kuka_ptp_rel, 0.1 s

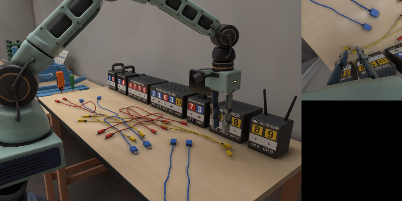R joints 17 40 -14 81 12 57 -25, 566 -253 104, 7 -1 -100, 16 99 0, 34. Torso joints 316. Base. Camera -68 -695 415, 58 75 -30, 79 -61 0

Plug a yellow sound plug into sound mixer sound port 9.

PTP_REL {A1 -0.44, A2 -0.06, A3 -0.50, A4 0.29, A5 0.22, A6 -0.44, A7 1.64}
